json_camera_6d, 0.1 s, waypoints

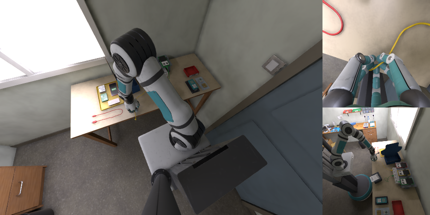R -224 15 905, 0 41 91, 99 11 -5, 12, tips 0 -14 147, 14 -4 147, 8 11 146, -8 12 147, -13 -4 147. Base. Camera 1692, 0 -46 -89
{"arm": {"position": [-0.224, 0.015, 0.905], "rotation": [0.119, -0.904, 0.410, 0.993, 0.107, -0.054], "gripper": 0.012, "thumb": [0.000, -0.014, 0.147], "index": [0.014, -0.004, 0.147], "middle": [0.008, 0.011, 0.146], "ring": [-0.008, 0.012, 0.147], "little": [-0.013, -0.004, 0.147]}, "base": [0.000, 0.000, 0.000]}

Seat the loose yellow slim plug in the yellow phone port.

{"arm": {"position": [-0.225, 0.014, 0.906], "rotation": [0.119, -0.904, 0.411, 0.993, 0.107, -0.054], "gripper": 0.013, "thumb": [0.000, -0.014, 0.147], "index": [0.013, -0.004, 0.147], "middle": [0.008, 0.011, 0.146], "ring": [-0.008, 0.012, 0.147], "little": [-0.013, -0.005, 0.147]}, "base": [0.000, 0.001, 0.000]}
